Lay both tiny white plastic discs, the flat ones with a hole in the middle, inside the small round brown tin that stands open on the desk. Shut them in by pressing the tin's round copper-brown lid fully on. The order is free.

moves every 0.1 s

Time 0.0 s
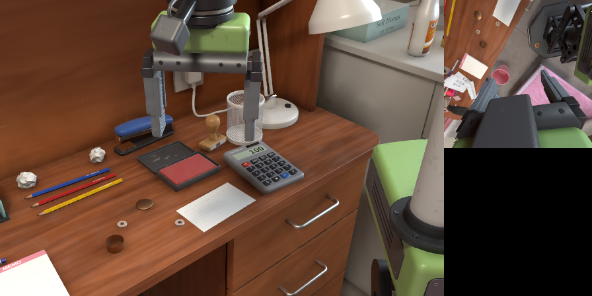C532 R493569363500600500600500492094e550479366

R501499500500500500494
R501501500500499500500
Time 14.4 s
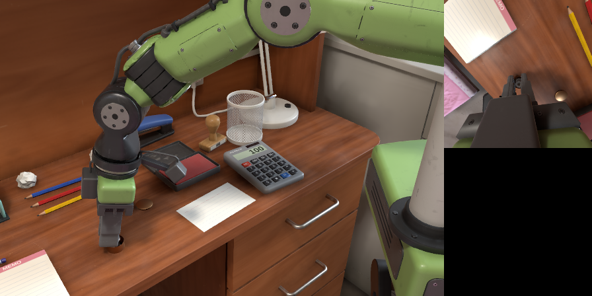C532 R453629383480598495474500596015e517533377

R501492500
R501493500
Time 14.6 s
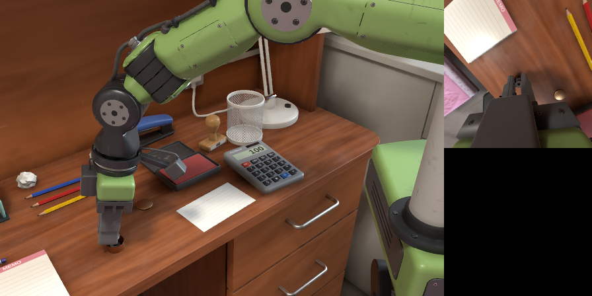C532 R453628383480598495474500596015e517532376

hold
R501502500
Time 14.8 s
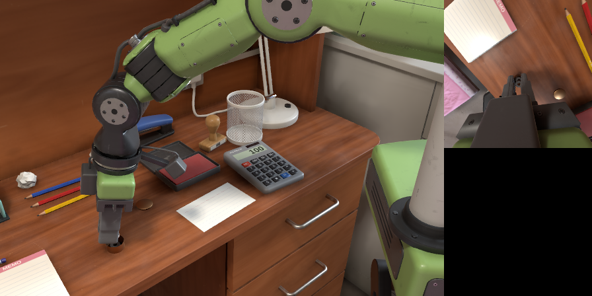C532 R453627383480598495474500596015e517532377

R501505500
R501504500
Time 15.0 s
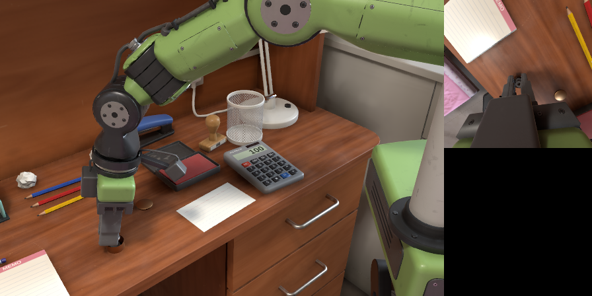C532 R453629383480598495474500596015e517533377

R501501500
hold
hold
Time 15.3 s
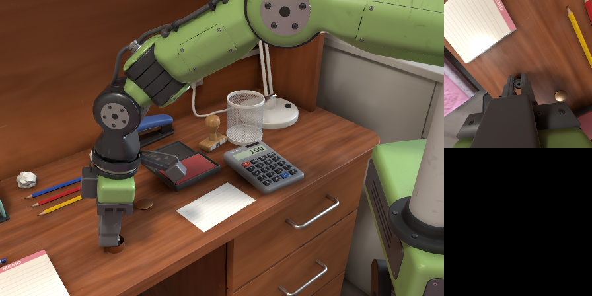C532 R453629383480598495474500596015e517534377

R501500499
R501500499500500500510
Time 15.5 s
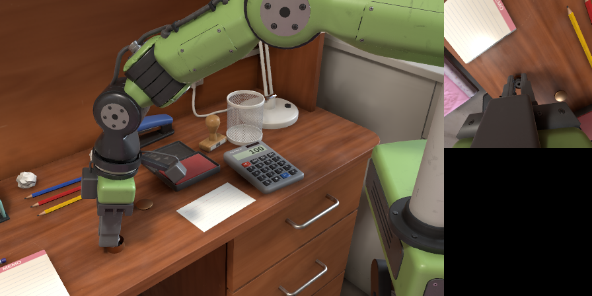C532 R453630383480598495474500596015e517534377

R501500499500500500509
hold
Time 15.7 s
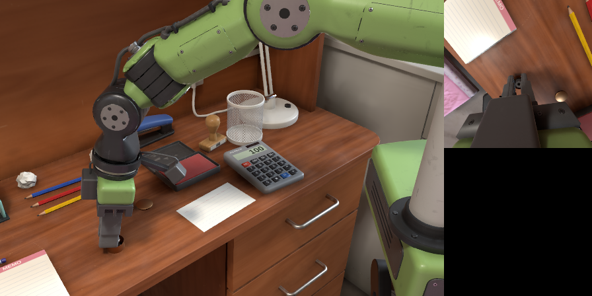C532 R453630383480598495474500596015e517534377

hold
hold
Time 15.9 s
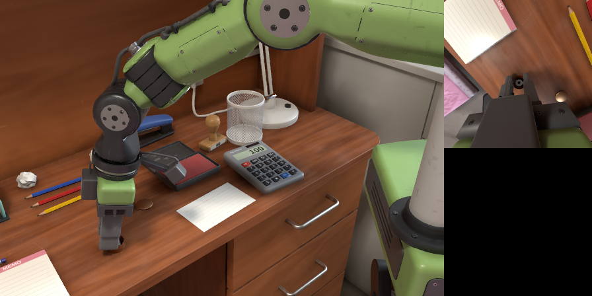C532 R453630383480598495474500596024e517534377

hold
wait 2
R502496502500500501516
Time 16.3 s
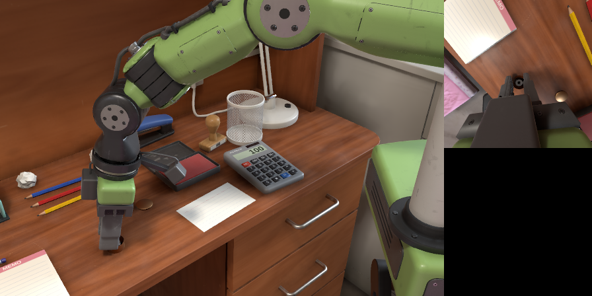C532 R453630383480598495474500596024e517534377

R503494506
R506493517500500500500
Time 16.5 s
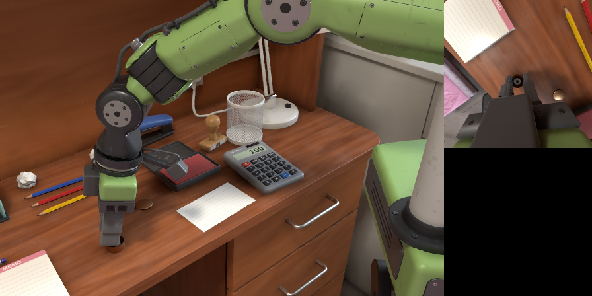C532 R453629385480598495474500596024e517533377

R510494529
R513495541
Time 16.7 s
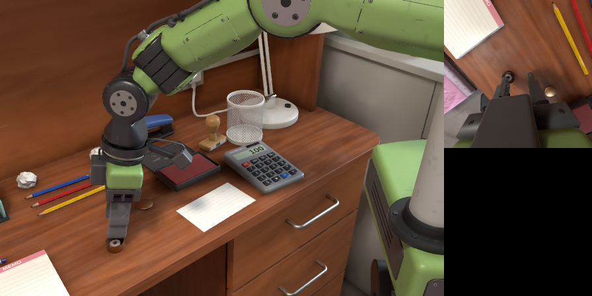C532 R455628392480598495474500596040e518532381

R514497546
R514499545
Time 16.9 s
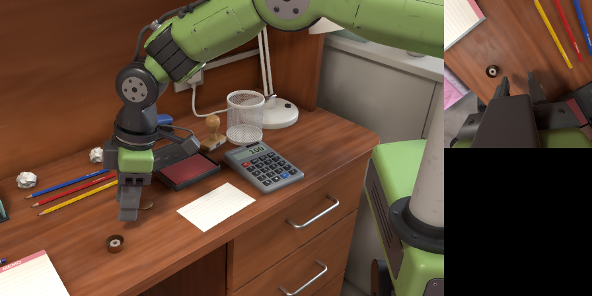C532 R458627402480598495474500596040e520532386

R512501537
R508502524
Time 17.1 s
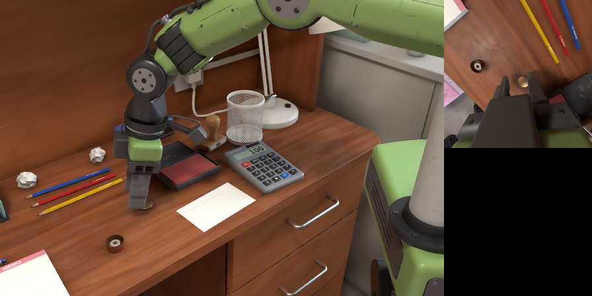C532 R460628409480598494474500596040e521533391

R504502511
hold
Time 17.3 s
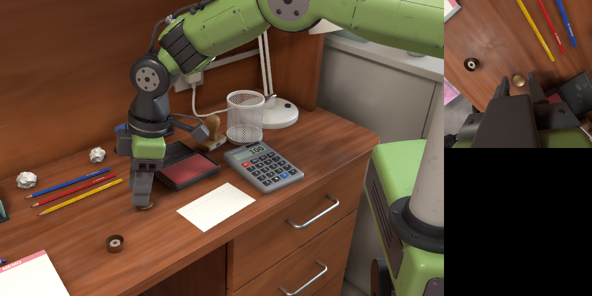C532 R461629410480598494474500596040e522534393

R501499499
hold
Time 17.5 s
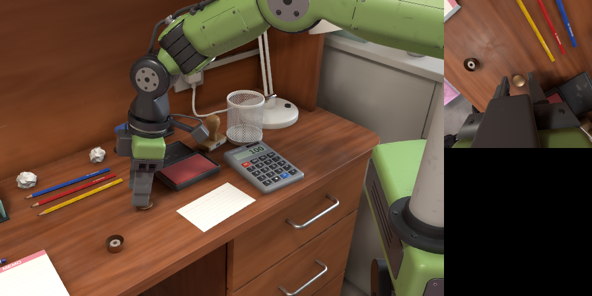C532 R461629410480598494474500596040e522534393

hold
R501503499
R501507499
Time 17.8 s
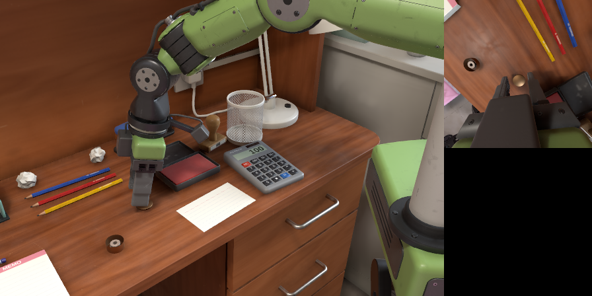C532 R461629410480598495474500596040e522535393

R502509499
R502508499
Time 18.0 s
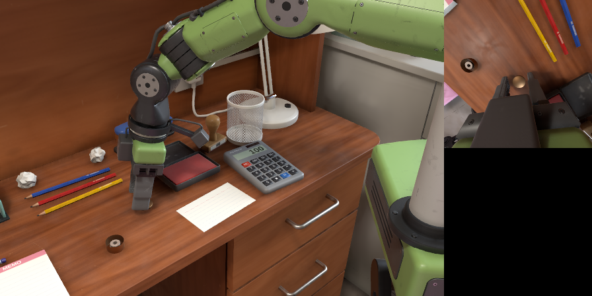C532 R461631410480598494474500596040e522537393

R501505499
R500502499
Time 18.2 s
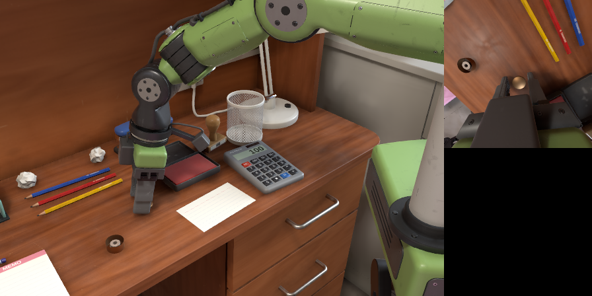C532 R461633410480598495474500596040e522538393

R501500499
hold
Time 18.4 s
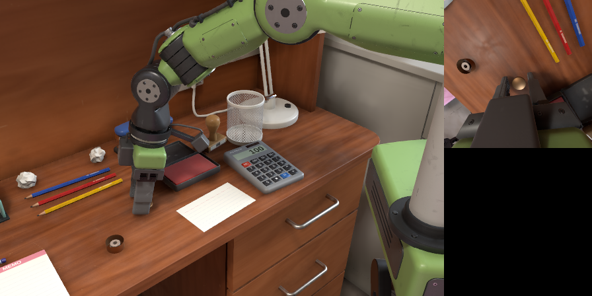C532 R461633410480598495474500596040e522538393

hold
R501499499500500500487
hold
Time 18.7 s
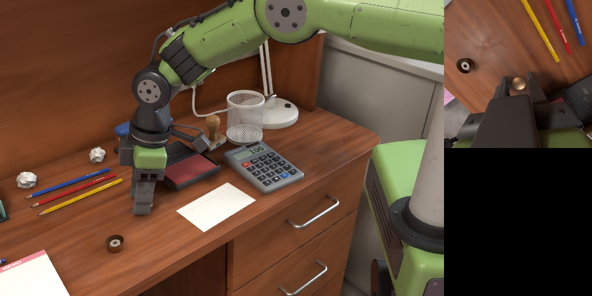C532 R461633410480598495474500596040e522538393

hold
R501498499
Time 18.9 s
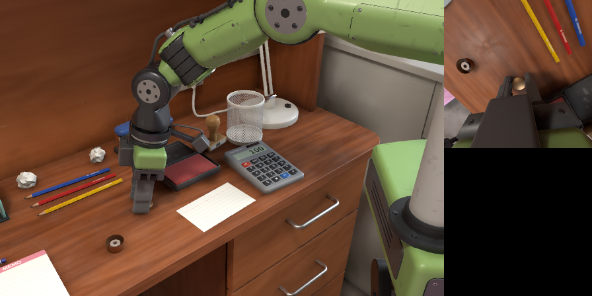C532 R461633410480598494474500596030e522538393

R501498499500500500496
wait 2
R501492499
